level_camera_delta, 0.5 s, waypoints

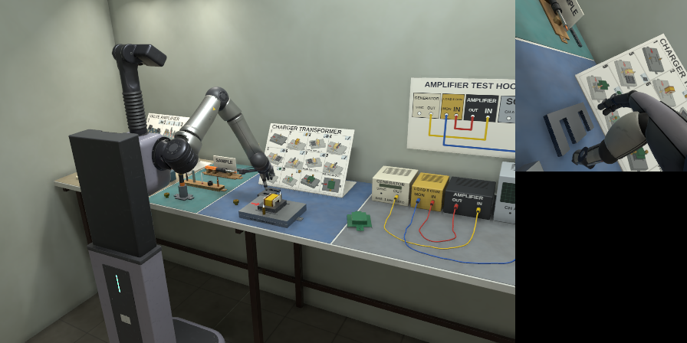R 0 700 1739, 14 97 18, 21 -20 96, 68, tips 13 -1 104, 20 79 105, 6 80 105, -8 34 55. Base. Camera 766, -2 35 94, 100 6 0

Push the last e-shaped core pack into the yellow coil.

R499500530514543503499t500500500i500500500m500499500r500500500
